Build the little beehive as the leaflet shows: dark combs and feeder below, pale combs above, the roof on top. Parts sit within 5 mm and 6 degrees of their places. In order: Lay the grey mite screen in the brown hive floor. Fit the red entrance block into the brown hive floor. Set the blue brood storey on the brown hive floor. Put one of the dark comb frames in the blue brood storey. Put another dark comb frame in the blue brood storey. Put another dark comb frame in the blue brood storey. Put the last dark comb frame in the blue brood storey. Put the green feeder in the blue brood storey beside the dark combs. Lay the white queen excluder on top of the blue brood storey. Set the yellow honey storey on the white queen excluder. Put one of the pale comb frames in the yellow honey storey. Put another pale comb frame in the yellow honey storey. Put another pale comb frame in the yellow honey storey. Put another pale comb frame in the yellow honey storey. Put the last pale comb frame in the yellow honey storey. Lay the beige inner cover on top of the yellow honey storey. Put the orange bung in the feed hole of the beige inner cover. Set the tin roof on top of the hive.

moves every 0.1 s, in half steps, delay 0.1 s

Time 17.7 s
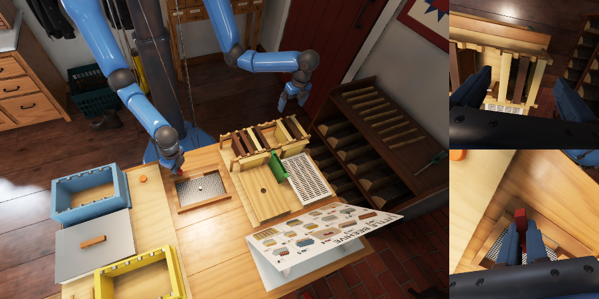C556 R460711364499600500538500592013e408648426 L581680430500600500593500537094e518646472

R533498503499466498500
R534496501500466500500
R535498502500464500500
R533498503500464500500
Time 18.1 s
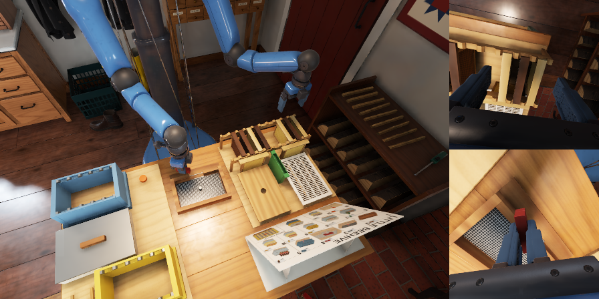C556 R467711364500600500512500599013e413645423 L581680430500600500593500537094e518646472

R533498503500464500500
R532498501500464500500
R532498501500466500500
R530500502499470498500
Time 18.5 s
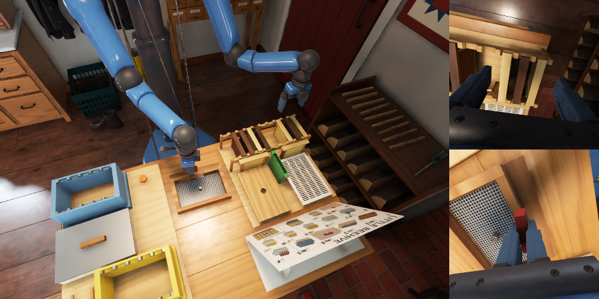C556 R475711365499600500484500599013e418643421 L581680430500600500593500537094e518646472

R522508503500474500500
R513522502500484500500
R506530500500492500500
R502520499
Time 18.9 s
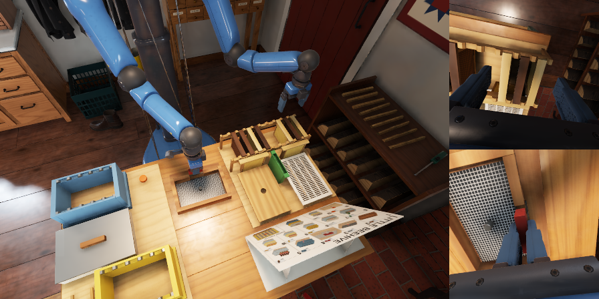C556 R479715365499600500468500595013e422640419 L581680430500600500593500537094e518646472

R500506500
hold
hold
R500512500
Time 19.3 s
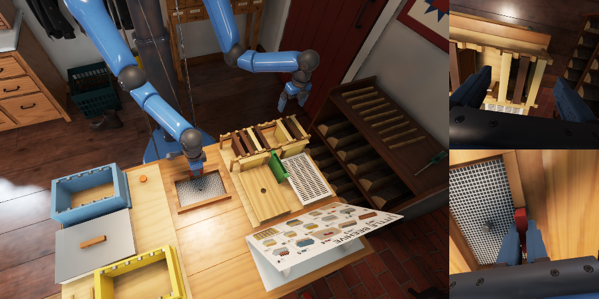C556 R479716365500600500467500594013e423639419 L581680430500600500593500537094e518646472

R500524500
R502528499501500497500
R502526499
R499520498
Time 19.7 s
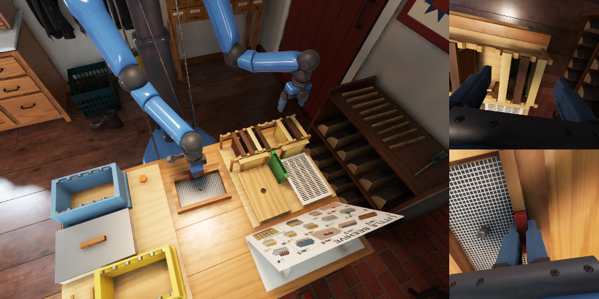C556 R479722365500600500467500594013e424638417 L581680430500600500593500537094e518646472

R500514500
R498508501
hold
R500500500
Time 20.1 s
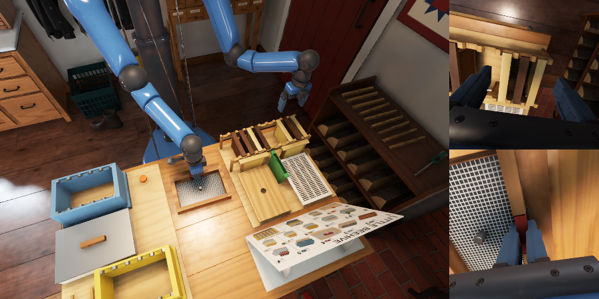C556 R479724365501600500467500594013e425637416 L581680430500600500593500537094e518646472

hold
R500500500500500500515
hold
hold
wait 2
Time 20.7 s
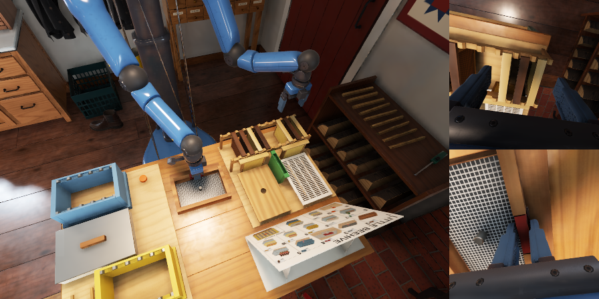C556 R479724365500600500467500594027e425637416 L581680430500600500593500537094e518646472

hold
R500496500
R500476500
R498452501
R491426499500504500500
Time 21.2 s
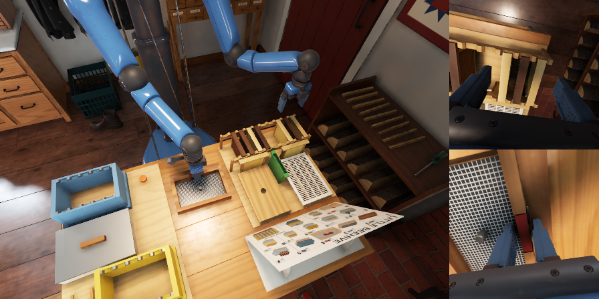C556 R479722365501600500467500594028e424638417 L581680430500600500593500537094e518646472

R481410494500508500500
R455418486501516502500
R428436477501526502517
R412460472500532500500
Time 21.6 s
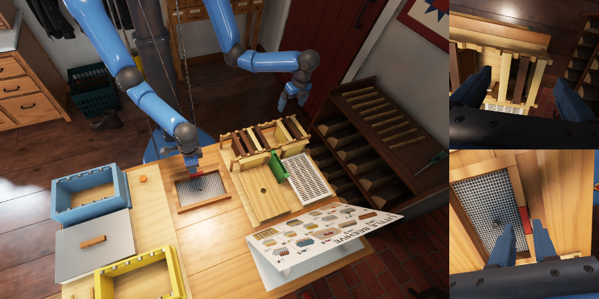C556 R474705363501600500474500596028e418642420 L581680430500600500593500537094e518646472

R402476469500534500500
R399482468501536502500
R399484468501536502500
R399486468501536502500
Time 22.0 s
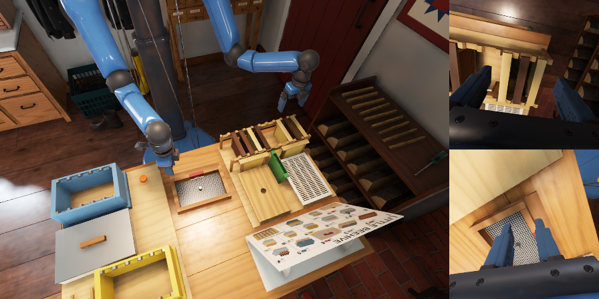C556 R454698357501600499499501600041e408647422 L581680430500600500593500537094e518646472

R399484468500536500500
R399484468500536500500
R401484467501536502500
R401486467501536502500
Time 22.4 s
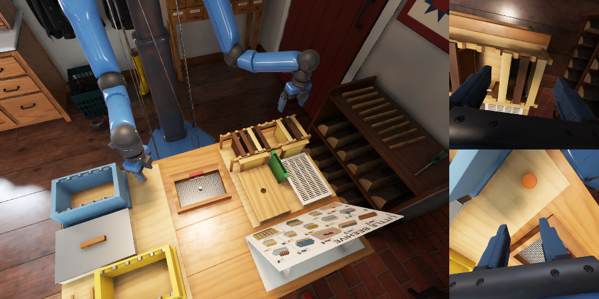C556 R431694350501600499526500596045e399648422 L581680430500600500593500537094e518646472

R401486467501536502500
R399484468501536502500
R402484469500536500500
R401484467498534501500
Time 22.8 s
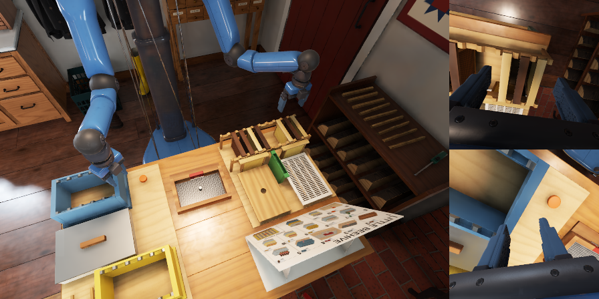C556 R412692343500600500549500587045e393648419 L581680430500600500593500537094e518646472

R401484467499534503500
R402484469501536502500
R402484469500536500500
R401486467500536500500
